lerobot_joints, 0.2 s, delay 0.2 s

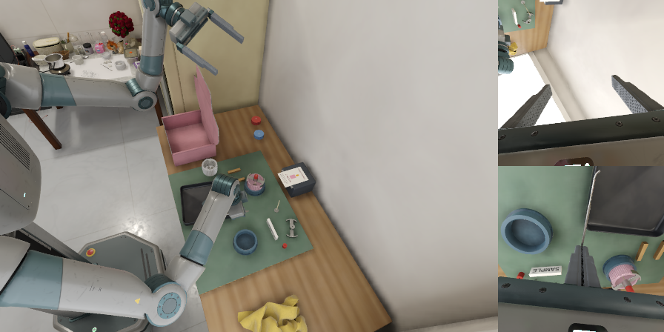R joints 44 22 -49 90 -142 89 -125, 690 -132 70, 28 8 -96, 15 98 12, 1. L joints 57 13 2 106 60 -97 144, 729 150 562, 60 -72 -34, 79 48 38, 124. Torso joints 824. Base. Camera 488 -554 989, 27 54 -80, 92 -38 6
{"right_j1.pos": 43.8, "right_j2.pos": 21.9, "right_j3.pos": -49.2, "right_j4.pos": 89.6, "right_j5.pos": -142.4, "right_j6.pos": 89.3, "right_j7.pos": -125.1, "right_grip.pos": 1, "left_j1.pos": 57.3, "left_j2.pos": 13.1, "left_j3.pos": 2.0, "left_j4.pos": 105.5, "left_j5.pos": 60.2, "left_j6.pos": -97.5, "left_j7.pos": 144.0, "left_grip.pos": 97, "t1.pos": 823.6, "forward.pos": 0.0, "left.pos": 0.0, "turn_left.pos": 0.0}

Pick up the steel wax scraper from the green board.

{"right_j1.pos": 44.4, "right_j2.pos": 19.3, "right_j3.pos": -40.4, "right_j4.pos": 86.2, "right_j5.pos": -132.2, "right_j6.pos": 93.2, "right_j7.pos": -115.7, "right_grip.pos": 0, "left_j1.pos": 56.8, "left_j2.pos": 14.6, "left_j3.pos": -3.7, "left_j4.pos": 100.7, "left_j5.pos": 65.7, "left_j6.pos": -98.2, "left_j7.pos": 125.5, "left_grip.pos": 76, "t1.pos": 823.5, "forward.pos": -0.1, "left.pos": -0.1, "turn_left.pos": 0.0}
